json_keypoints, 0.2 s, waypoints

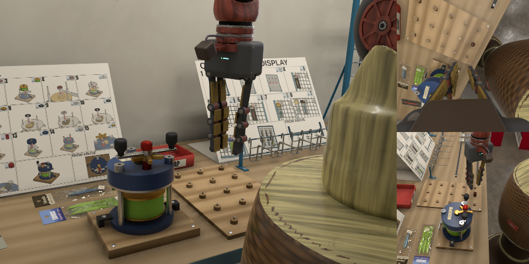R 290 -192 170, 1 1 -100, -97 25 -1, 27. Camera 84 472 385, 36 -89 -28, -93 -38 2
{"arm": {"points": [288.4, -192.8, 290.2, 312.6, -197.7, 170.4, 266.9, -186.2, 170.0]}}

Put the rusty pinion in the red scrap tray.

{"arm": {"points": [259.8, -214.7, 245.8, 283.3, -212.3, 125.9, 236.7, -219.1, 125.8]}}
